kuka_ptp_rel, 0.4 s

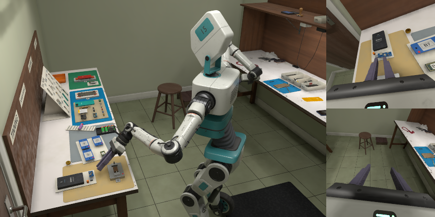R joints 139 58 64 137 115 103 -146, -5 -614 151, 41 -66 -62, -85 -53 0, 76. L joints 4 72 -13 112 22 -82 -111, 464 585 54, 42 62 -66, 69 -69 -21, 19. Torso joints 335. Base. Camera -364 1522 1035, 39 -79 -47, -90 -44 -1

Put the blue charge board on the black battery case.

L: PTP_REL {A1 0.47, A2 -0.33, A3 -0.16, A4 -0.97, A5 -0.06, A6 0.57, A7 -0.63}
